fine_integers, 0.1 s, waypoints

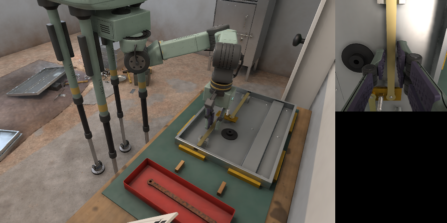R 663 -80 860, 0 0 -100, -100 -8 0, 17. Base. Camera 882 -623 1346, -48 63 -61, 79 62 1
66320,-8040,85953,23056,-21308,10,1728,0,0,0

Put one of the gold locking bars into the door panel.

66300,-8083,85906,23206,-21147,-98,2448,-14,45,0
